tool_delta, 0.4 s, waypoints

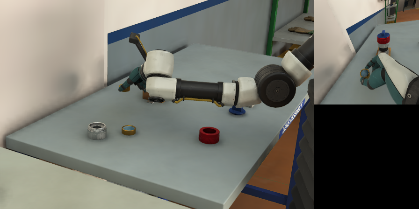R -74 500 1426, -67 67 31, 42 0 91, 16, tips 15 25 124, 15 68 125, 6 45 63, -10 43 55, -22 42 51. Base. Camera 575, 2 36 93, 100 -4 0

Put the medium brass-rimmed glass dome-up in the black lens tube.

R473541459497501503485t501514496i502487496m500500500r500500500l500500500 B500500500
